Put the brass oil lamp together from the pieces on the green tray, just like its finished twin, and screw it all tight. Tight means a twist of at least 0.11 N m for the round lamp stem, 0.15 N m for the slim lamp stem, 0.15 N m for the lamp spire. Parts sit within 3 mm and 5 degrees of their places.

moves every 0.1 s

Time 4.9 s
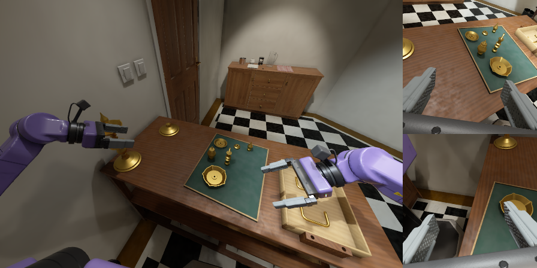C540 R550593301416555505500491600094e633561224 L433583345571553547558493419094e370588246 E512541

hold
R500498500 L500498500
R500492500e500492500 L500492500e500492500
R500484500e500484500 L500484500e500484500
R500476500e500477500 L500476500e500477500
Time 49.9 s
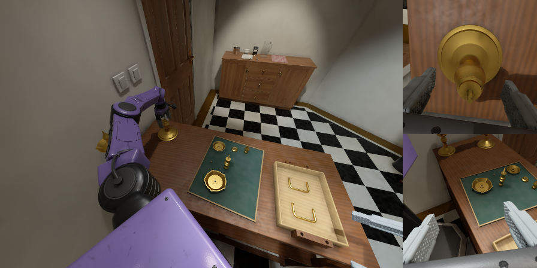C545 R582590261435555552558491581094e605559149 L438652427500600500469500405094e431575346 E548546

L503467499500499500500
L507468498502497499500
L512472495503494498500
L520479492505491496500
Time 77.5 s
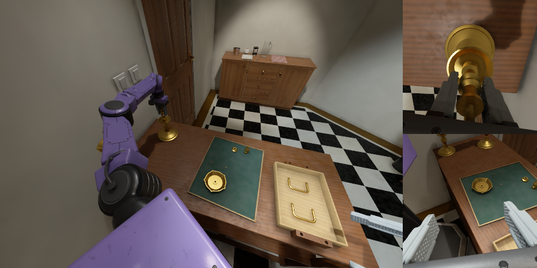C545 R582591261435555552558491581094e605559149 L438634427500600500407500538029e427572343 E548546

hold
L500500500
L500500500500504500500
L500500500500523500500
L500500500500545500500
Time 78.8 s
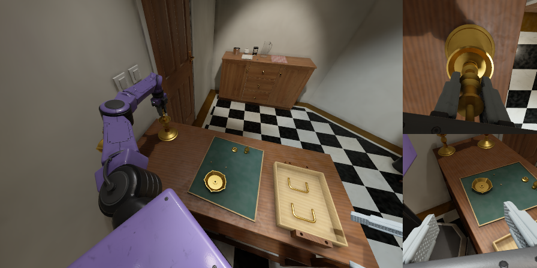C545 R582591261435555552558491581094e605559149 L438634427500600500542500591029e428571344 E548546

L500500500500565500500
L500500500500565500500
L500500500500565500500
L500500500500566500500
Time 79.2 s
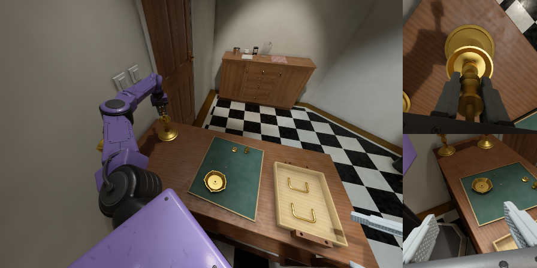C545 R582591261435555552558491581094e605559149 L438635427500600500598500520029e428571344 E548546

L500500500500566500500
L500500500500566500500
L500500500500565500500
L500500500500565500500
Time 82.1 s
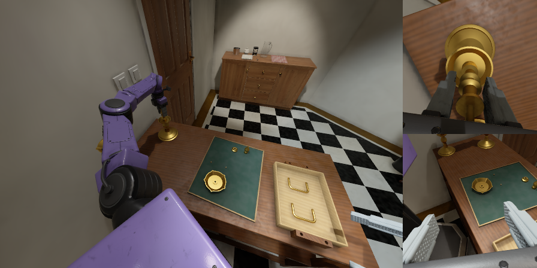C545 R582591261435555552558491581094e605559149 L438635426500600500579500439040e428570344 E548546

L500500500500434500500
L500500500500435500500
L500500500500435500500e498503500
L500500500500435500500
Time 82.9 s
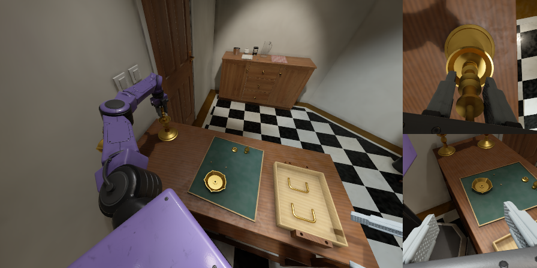C545 R582591261435555552558491581094e605559149 L438635427500600500553500585040e428571344 E548546

L500500500500434500500
L500500500500435500500
L500500500500435500500
L500500499500435500500
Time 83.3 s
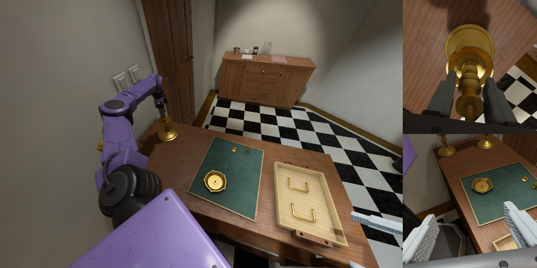C545 R582591261435555552558491581094e605559149 L438635427500600500472500596040e428571344 E548546

L500499499500434500500
L500499500499434500500
L500500500500447500500
L500500500500470500500
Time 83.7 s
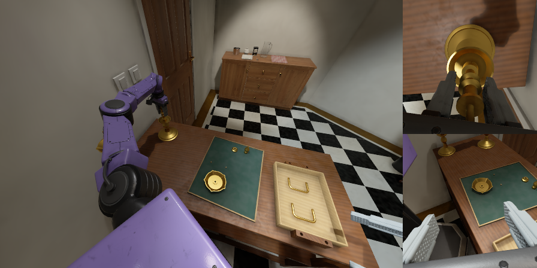C545 R582591261435555552558491581094e605559149 L438635427500600500411500546040e428571344 E548546

hold
hold
hold
L500500500500500500460
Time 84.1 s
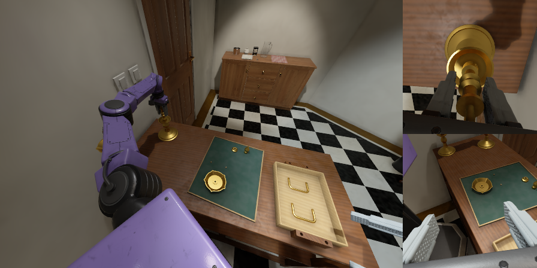C545 R582591261435555552558491581094e605559149 L438635427500600500407500538040e428571344 E548546

hold
hold
hold
L500500500500504500500
L500500500500523500500
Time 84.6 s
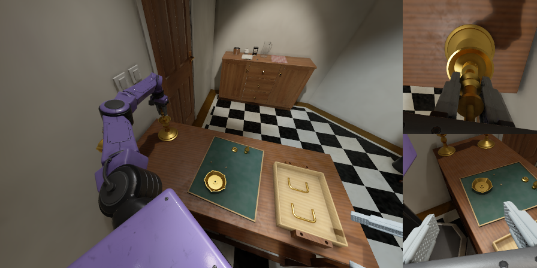C545 R582591261435555552558491581094e605559149 L438635427500600500408500539029e428571344 E548546

L500500500500545500500
L500500500500560500500
L500500500500565500500
L500500500500565500500
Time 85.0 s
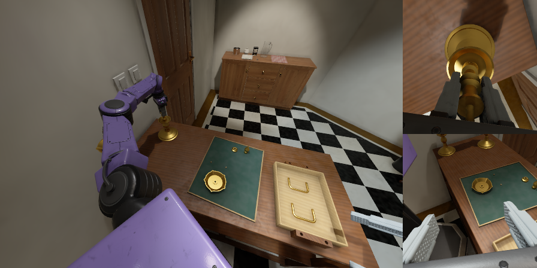C545 R582591261435555552558491581094e605559149 L438635427500600500451500587029e428571344 E548546

L500500500500565500500
L500500500500565500500
L500500500500566500500
L500500500500566500500
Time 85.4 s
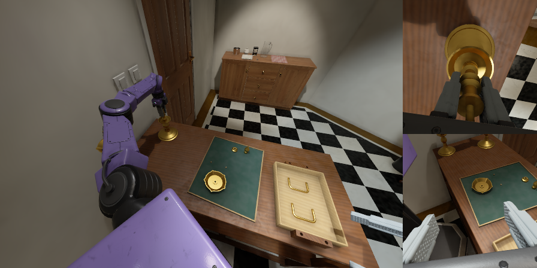C545 R582591261435555552558491581094e605559149 L438635427500600500532500595029e428571344 E548546

L500500500500566500500
L500500500500565500500
L500500500500565500500
L500500500500565500500
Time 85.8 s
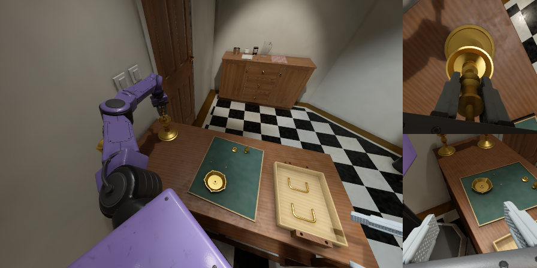C545 R582591261435555552558491581094e605559149 L438635427500600500592500540029e428570344 E548546

L500500500500566500500e498503500
L500500500500566500500
L500500500500565500500
L500500500501565500500
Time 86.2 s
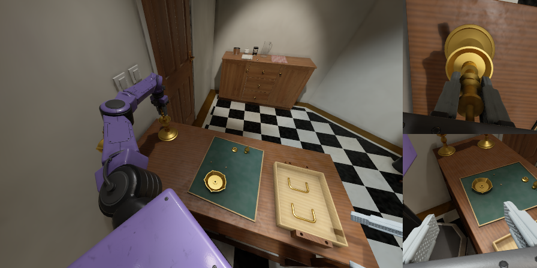C545 R582591261435555552558491581094e605559149 L438635427500600500591500458029e428571344 E548546

L500500500500565500500
L500500500500566500500
L500500500500565500500
L500500500500565500500
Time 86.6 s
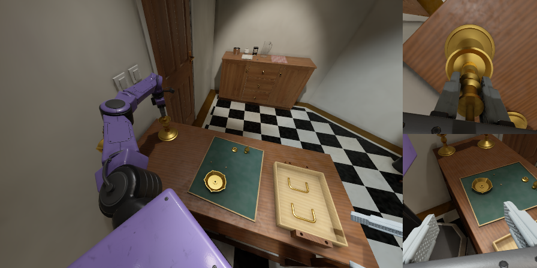C545 R582591261435555552558491581094e605559149 L438635427500600500530500404029e428571344 E548546

L500500500500565500500
L500500500500566500500
L500500500500562500500
L500500500500542500500
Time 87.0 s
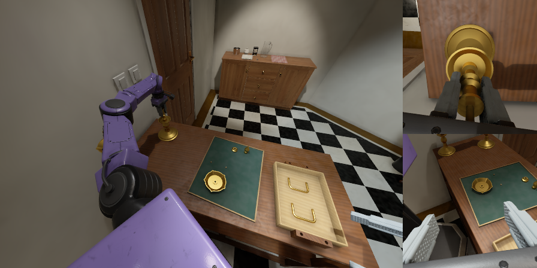C545 R582591261435555552558491581094e605559149 L438635427500600500450500414029e428571344 E548546

L500500500500520500500
hold
hold
hold
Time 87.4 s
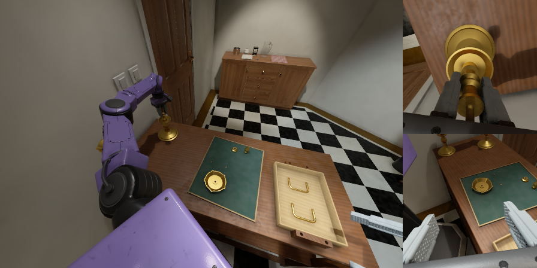C545 R582591261435555552558491581094e605559149 L438635427500600500435500424029e428570344 E548546

L500500500500500500515
L500500500500500500511
hold
hold
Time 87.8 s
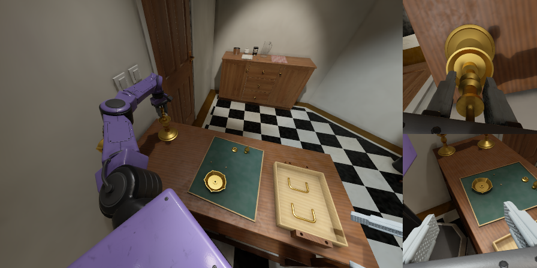C545 R582591261435555552558491581094e605559149 L438635427500600500435500424040e428570344 E548546

L500500500500488500500
L500500500500465500500
L500500500500446500500
L500500499500437500500
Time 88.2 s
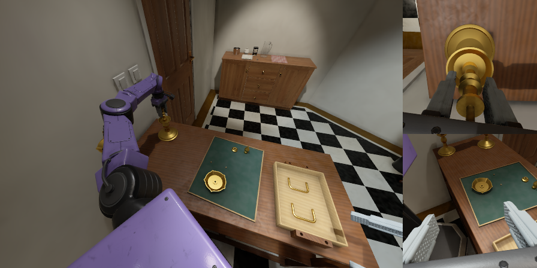C545 R582591261435555552558491581094e605559149 L438635427500600500466500406040e428570344 E548546

L500500499500435500500
L500500500500434500500
L500499500501434500500
L500499500501435500500
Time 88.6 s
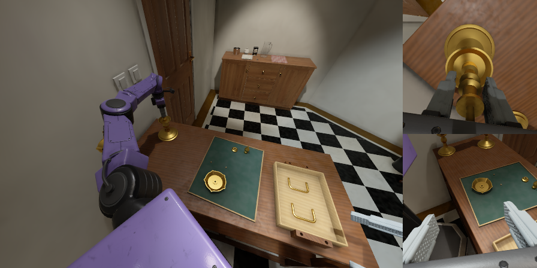C545 R582591261435555552558491581094e605559149 L438635427500600499538499408040e428571344 E548546

L500500500500435500500
L500500500500435500500
L500500500500434500500
L500500500500435500500
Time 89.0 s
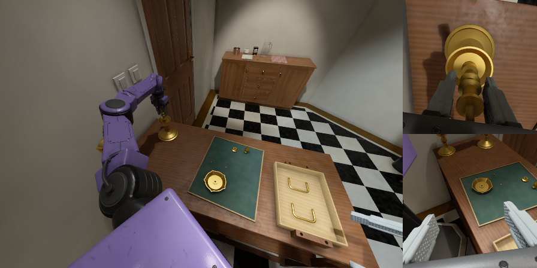C545 R582591261435555552558491581094e605559149 L438635427500600500594500466040e428571344 E548546

L500500500500435500500
L500500500500435500500
L500500500500434500500
L500500500500434500500
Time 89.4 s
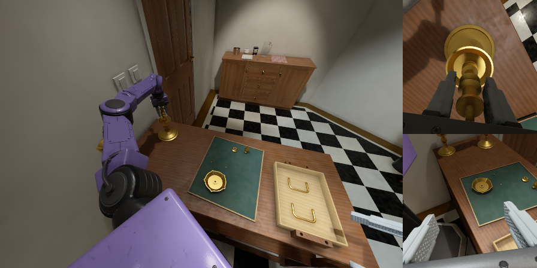C545 R582591261435555552558491581094e605559149 L438635427500600500588500547040e428571344 E548546

L500500500500435500500
L500500499500435500500
L500500499500435500500
L500499500500435500500
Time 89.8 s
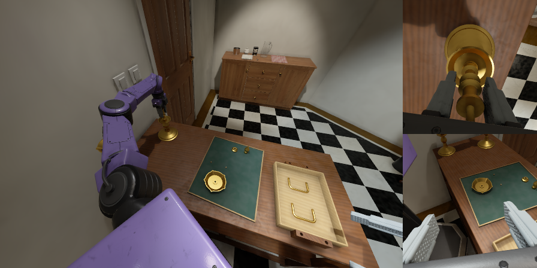C545 R582591261435555552558491581094e605559149 L438635426500600500513500599040e427571343 E548546

L500499500500435500500
L500500500500434500500
L500500499500434500500
L500500500500434499500
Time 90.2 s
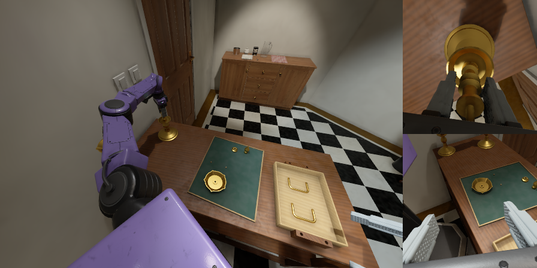C545 R582591261435555552558491581094e605559149 L438635427500600500443499582040e427571343 E548546

L500500500500447499500
L500500500500470500500
L500500499499489500500
hold
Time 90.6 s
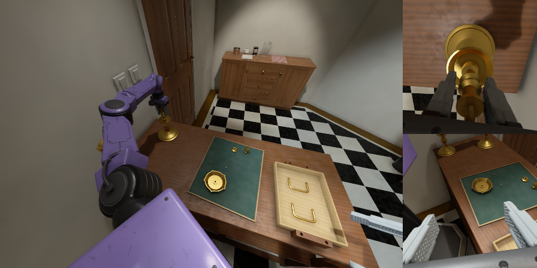C545 R582591261435555552558491581094e605559149 L438635427500600500407500538040e428571344 E548546

hold
hold
L500500500500501500494
hold
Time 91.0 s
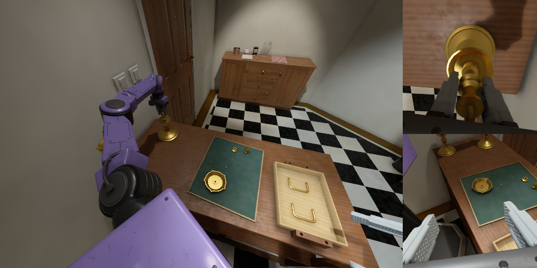C545 R582591261435555552558491581094e605559149 L438635426500600500407500538034e428571344 E548546

L500500500501500500494
hold
L500499500500500500494
hold
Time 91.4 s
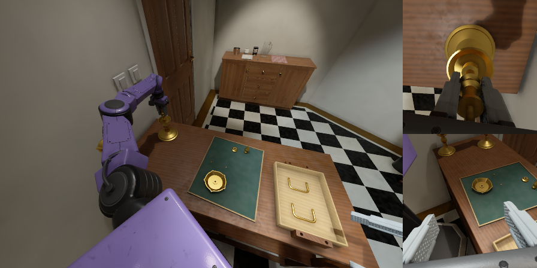C545 R582591261435555552558491581094e605559149 L438635426500600500407500538029e428571343 E548546

L500499500500513500494
L500499500500535500500
L500499500500554500500
L500500500500563500500
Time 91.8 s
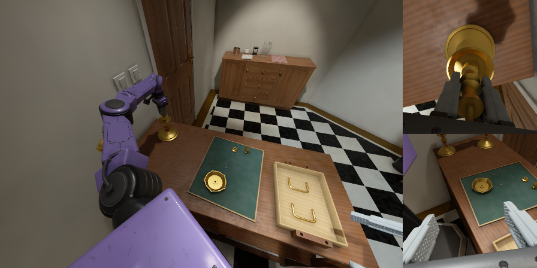C545 R582591261435555552558491581094e605559149 L438635426500600500434500575029e428571344 E548546

L500500500500565500500
L500500500500565500500
L500500500500565500500
L501500500500565500500
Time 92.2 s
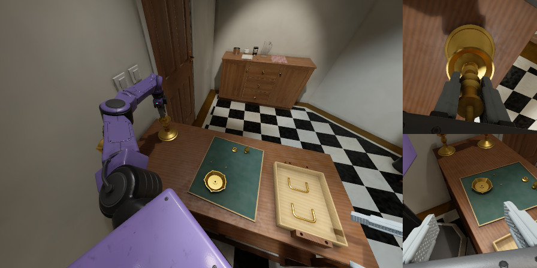C545 R582591261435555552558491581094e605559149 L438635427500600500512500599029e428571344 E548546

L501500500500565500500
L500500500500566500500
L500500500500566500500
L500500499500566500500
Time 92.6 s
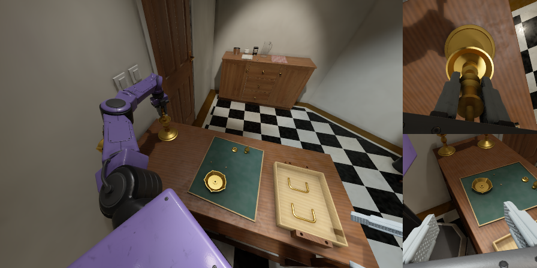C545 R582591261435555552558491581094e605559149 L438635427500600500582500558029e428570344 E548546

L500500499500565500500
L500500499500565500500
L500500499500565500500
L500500499500565500500
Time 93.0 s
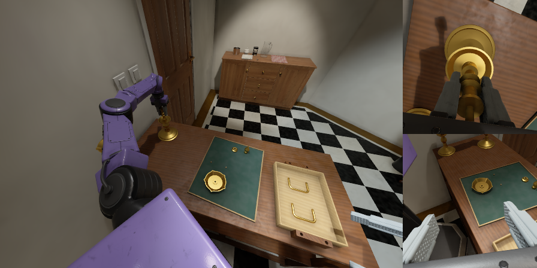C546 R582591261435555552558491581094e605559149 L438635426500600500599500488029e428570344 E548546

L500500499500565500500
L500500499500566500500
L500500499500566500500
L500500500500566500500
